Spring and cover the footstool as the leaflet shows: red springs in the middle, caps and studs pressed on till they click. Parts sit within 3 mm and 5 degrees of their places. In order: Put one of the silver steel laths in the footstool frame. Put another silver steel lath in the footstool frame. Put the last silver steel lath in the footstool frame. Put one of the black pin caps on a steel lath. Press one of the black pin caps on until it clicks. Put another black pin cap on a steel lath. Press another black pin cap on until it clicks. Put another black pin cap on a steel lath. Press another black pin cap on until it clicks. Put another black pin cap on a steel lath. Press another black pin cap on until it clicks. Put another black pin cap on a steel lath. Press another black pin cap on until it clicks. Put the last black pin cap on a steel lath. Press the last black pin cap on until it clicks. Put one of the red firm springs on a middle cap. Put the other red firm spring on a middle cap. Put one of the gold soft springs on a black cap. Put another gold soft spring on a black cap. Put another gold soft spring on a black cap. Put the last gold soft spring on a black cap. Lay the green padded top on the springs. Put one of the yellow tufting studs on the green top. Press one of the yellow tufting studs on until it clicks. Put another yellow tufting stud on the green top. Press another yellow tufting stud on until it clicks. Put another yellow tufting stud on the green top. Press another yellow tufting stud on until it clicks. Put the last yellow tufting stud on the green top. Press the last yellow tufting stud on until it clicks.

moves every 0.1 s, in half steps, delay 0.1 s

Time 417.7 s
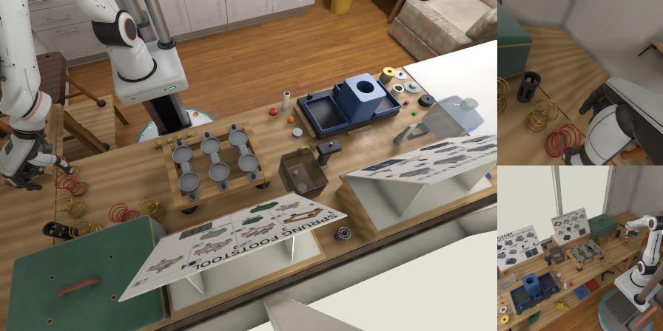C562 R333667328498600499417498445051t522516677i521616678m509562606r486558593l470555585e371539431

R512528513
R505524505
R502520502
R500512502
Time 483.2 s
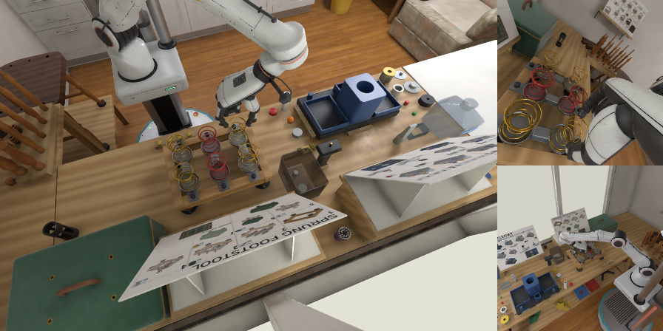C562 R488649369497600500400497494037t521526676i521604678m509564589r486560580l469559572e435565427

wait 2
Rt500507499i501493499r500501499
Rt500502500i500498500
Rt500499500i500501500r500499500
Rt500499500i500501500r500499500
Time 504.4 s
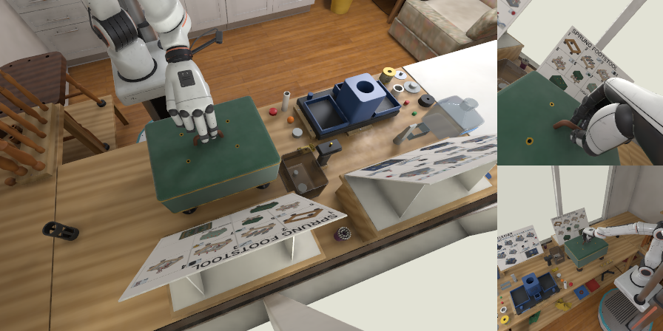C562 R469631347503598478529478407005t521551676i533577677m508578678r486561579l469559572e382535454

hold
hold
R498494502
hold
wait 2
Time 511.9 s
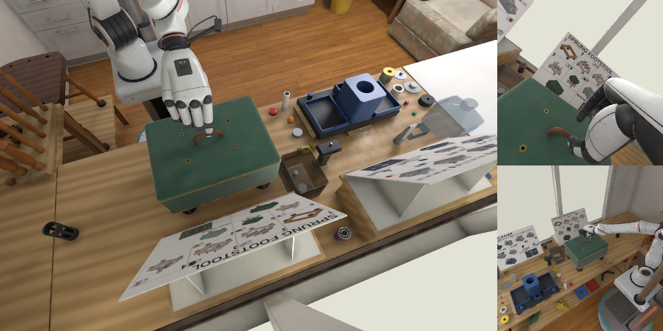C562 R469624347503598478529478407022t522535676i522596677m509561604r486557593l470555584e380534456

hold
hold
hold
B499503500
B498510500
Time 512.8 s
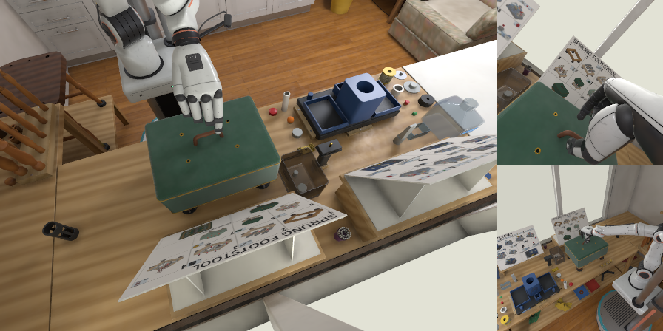C562 R477623353503598478529478407026t521534677i522599678m509562605r486557594l469555585e387534461

B488551498
B486555498
B485559498
B484564498
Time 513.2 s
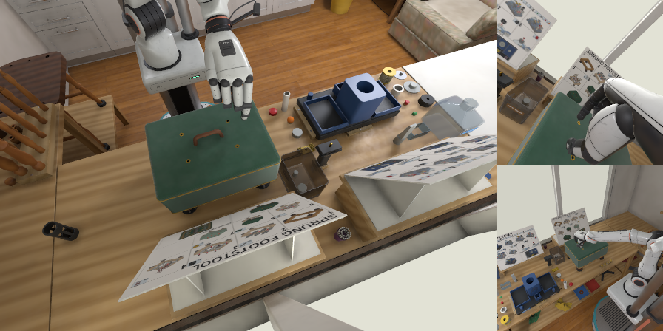C562 R495624365503598478528478407026t521534677i522599678m509562605r486557594l469555585e405534473

B484566498
B484567497
B485565497
R494498499 B485564498
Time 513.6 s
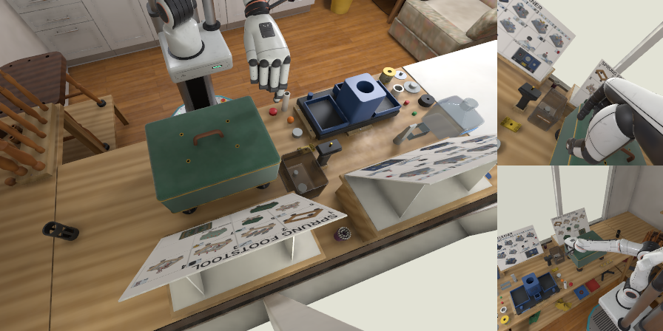C562 R517624379503598478528478406026t521534677i522599678m509562605r486557594l469555585e430534489

B485561498
B486557498
B487552498
B489544498
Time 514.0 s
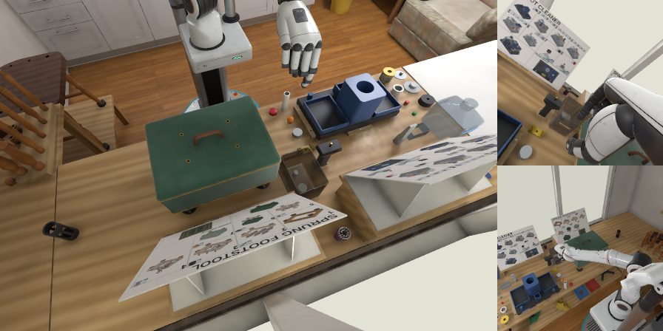C562 R542623395502598478527478406026t521534677i522599678m509562605r486557594l469555585e453534505

B491538498
B493529499
B495520500
B497512500
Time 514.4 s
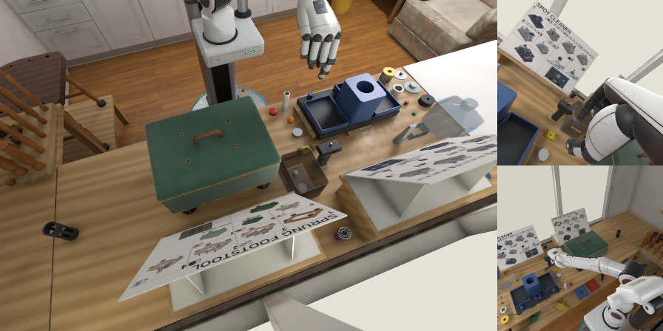C562 R554623403502598478527478406026t521534677i522599678m509562605r486557594l469555585e467534514

hold
hold
hold
hold
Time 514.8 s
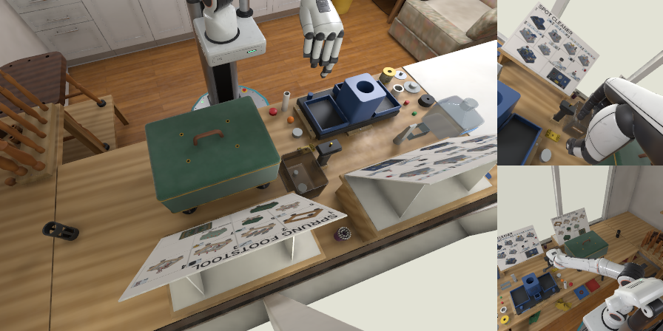C562 R555623404502598478526478406026t521534677i522599678m509562605r486557594l469555585e470534516

hold
hold
E499500
E486496
E459489
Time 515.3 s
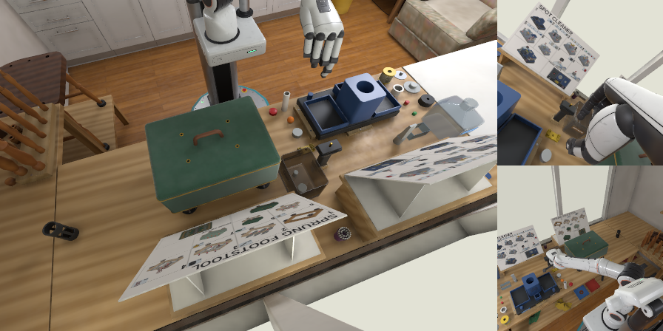C562 R556623404502598478527478406026t521534677i522599678m509562605r486557594l469555585e470534516

E429482
E410477
E412478
E435484
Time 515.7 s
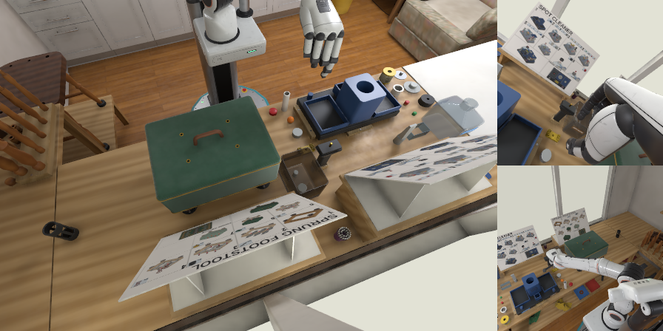C562 R556623404502598478527478406026t521534677i522599678m509562605r486557594l469555585e470534516

hold
hold
hold
hold
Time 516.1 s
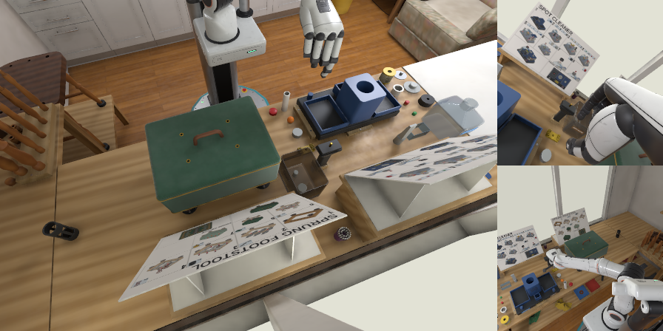C562 R556623404502598478527478406026t521534677i522599678m509562605r486557594l469555585e470534516

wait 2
R492498500
R463500496
R431502491502500499500
R407502488502502499500
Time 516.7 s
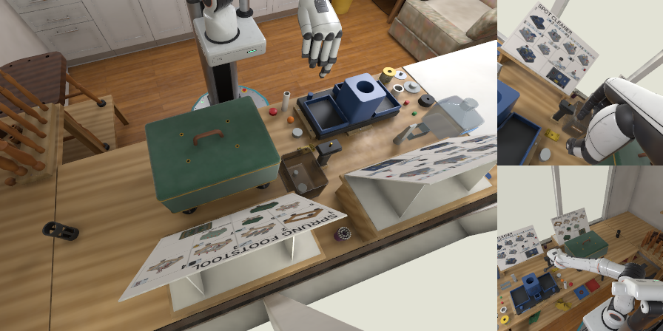C562 R553624404502598478527478406026t522534677i522599678m509562605r486557594l469555585e469534517

R396504487502502499500
R392506486504502499500
R392504486504502501500
R392504486
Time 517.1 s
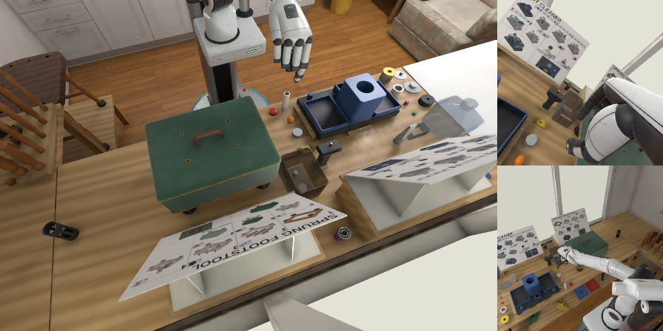C562 R531625401503598480526480405026t522534677i522599678m509562605r486557594l469555585e462534525

R395504485502502501500
R395504485502504501500
R394504486
R392504486502502501500
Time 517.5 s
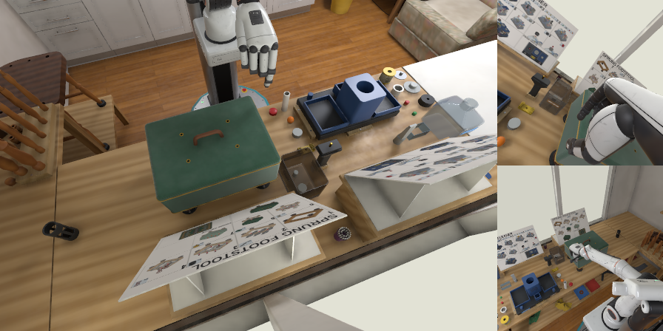C562 R508626398503598482525482405026t522534677i522599678m509562605r486557594l469555585e462535532

R392504486502502501500
R394506486503502503500
R394506486503502503500
R394506486
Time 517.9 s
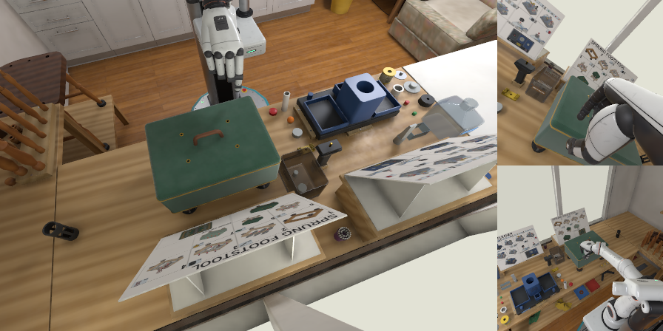C562 R484627395503599484523484404026t522534677i522599678m509562605r486557594l469555585e465535532

R394508486502502501500
R392508486
R394508486503502503500
R395506485505502503500
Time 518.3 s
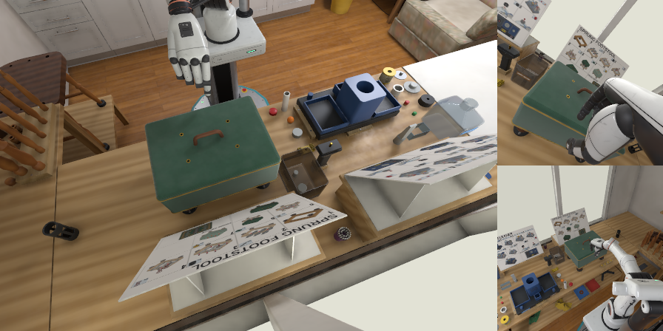C562 R461629391503599485523485404026t522534677i522599678m509562605r486557594l469555585e467534526

R395506485
R396508487502502501500
R396514487502504501500
R400524486
